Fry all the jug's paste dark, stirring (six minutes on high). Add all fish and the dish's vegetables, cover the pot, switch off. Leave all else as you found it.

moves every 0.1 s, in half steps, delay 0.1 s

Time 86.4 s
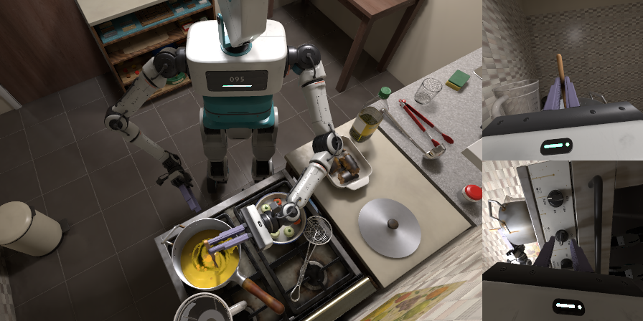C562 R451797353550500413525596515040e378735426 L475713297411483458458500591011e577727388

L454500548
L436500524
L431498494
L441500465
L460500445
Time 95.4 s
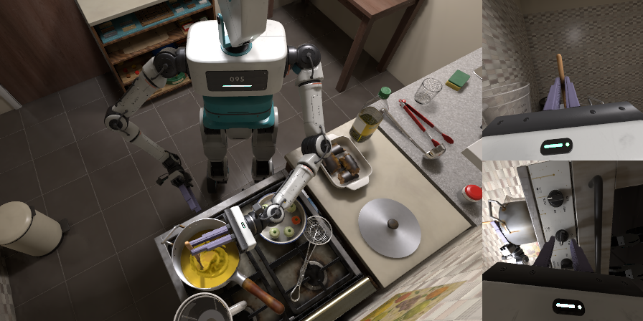C562 R451797353550500413525596515040e378735426 L462713295411483459458500591011e564727385

L519500475
L537498457
L557498467
L569500489
L569500517
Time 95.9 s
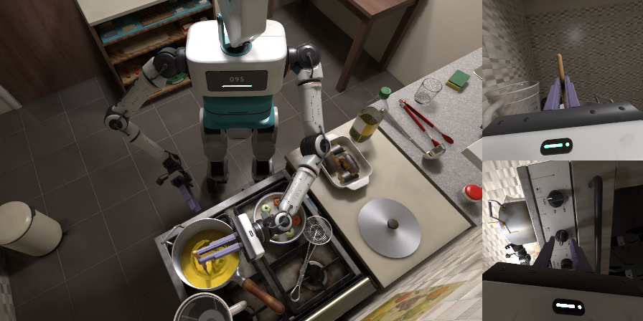C562 R451797353550500413525596515040e378735426 L468713289410483459458500591011e564723383

L556500542
L536500560
L513500570
L487500570
L468500563
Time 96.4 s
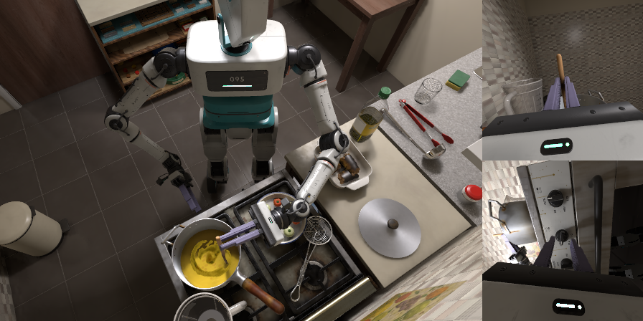C562 R451797353550500413525596515040e378735426 L482713300411483458458500591011e583729392

L450500549
L435498532
L429498510
L429500489
L438500466e437488470
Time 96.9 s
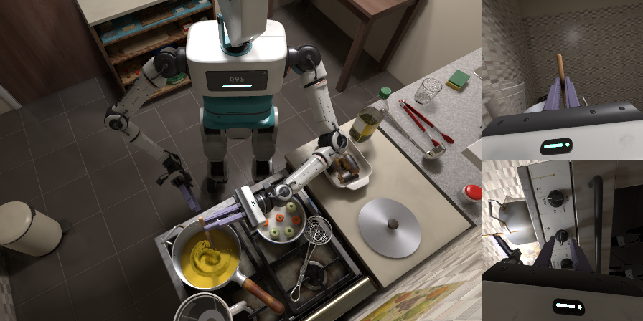C562 R451797353550500413525596515040e378735426 L468713311411483459458500591011e580732393

L452500448
L472500435
L492500430
L516500433
L535500441
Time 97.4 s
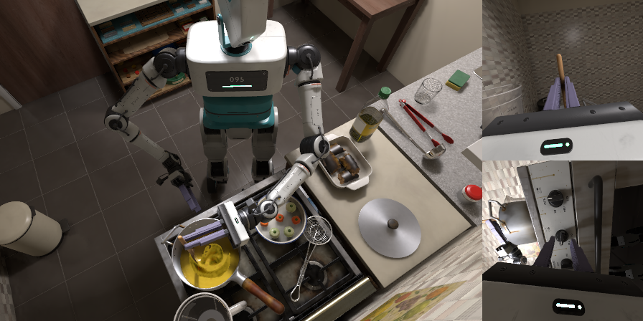C562 R451797353550500413525596515040e378735426 L457713299410482459459500591011e562727385

L555500455
L565500472
L572500499
L566500524
L548500547
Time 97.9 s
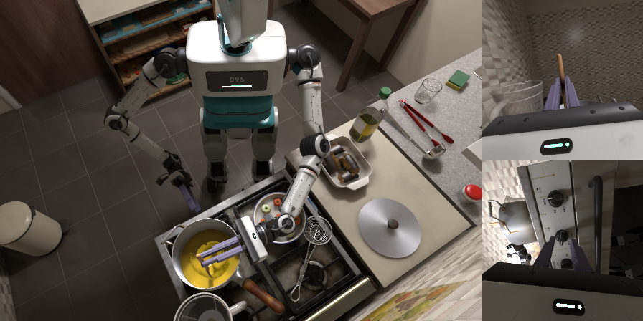C562 R451797353550500413526596515040e378735426 L472713288411483459458500591011e565723383

L525500562
L495500567
L468500558
L446500532
R500500500 L437500500
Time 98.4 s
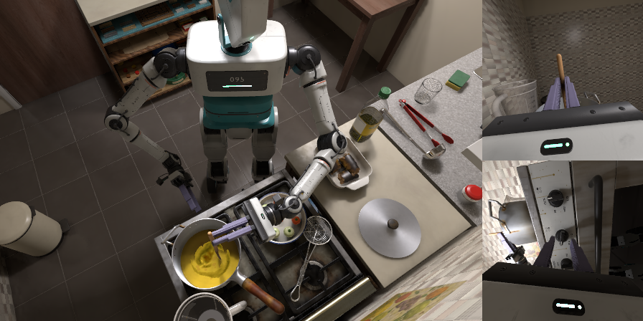C562 R451797353550500413525596515040e378735426 L475713303411483458458500591011e580730391

L455500467
L483500446e450474473
L522500455
L551498480
L552498517
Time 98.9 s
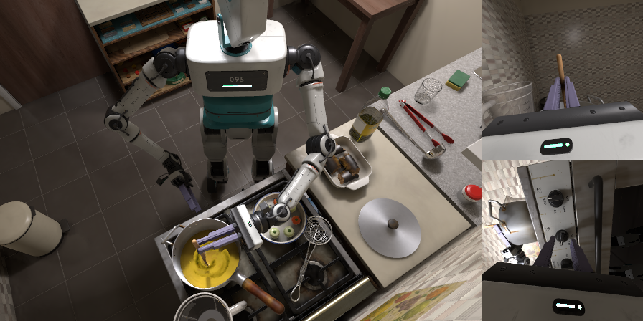C562 R451797353550500413526596515040e378735426 L468713295410483459459500591011e569727386

L529500551
L489502558
L457498547
L437498518
L434500488
